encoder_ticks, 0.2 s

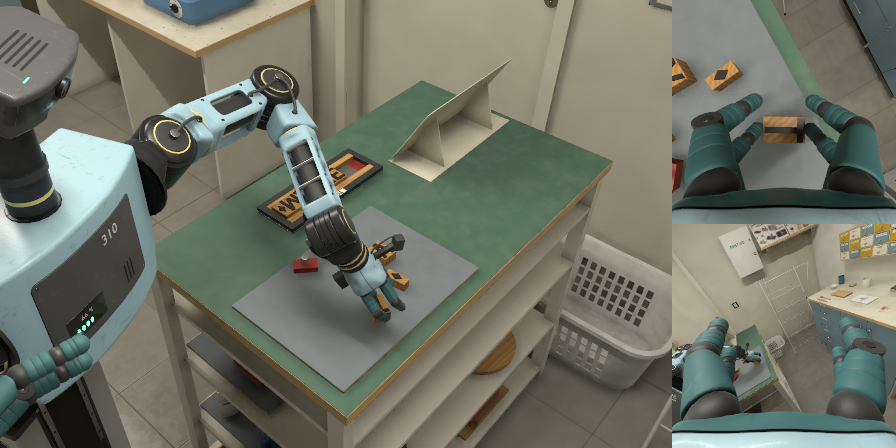R joints 27 53 42 128 -70 82 -70, 368 -275 550, 66 75 -10, 68 -65 -34, 112, tips 19 -66 131, 19 66 131, -19 66 131, -19 -66 131. L joints 52 82 -77 130 -139 76 7, 417 360 81, 37 29 -88, 63 -78 0, 44, tips 18 30 131, 19 -30 131, -19 -32 131, -19 32 131. Torso joints 782. Base. Camera 659 -486 1032, -28 70 -66, 93 37 0
2357,2646,2525,3505,1256,2984,1246,112,19,-66,131,19,66,131,-19,66,131,-19,-66,131,2642,2976,1173,3527,465,2917,2122,44,18,30,131,19,-30,131,-19,-32,131,-19,32,131,782,0,0,2048

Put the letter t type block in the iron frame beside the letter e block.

2357,2646,2525,3505,1256,2984,1247,112,19,-66,131,19,66,131,-19,66,131,-19,-66,131,2638,3096,1181,3558,505,2870,2103,44,18,30,131,19,-31,131,-19,-28,131,-19,28,131,782,0,0,2048
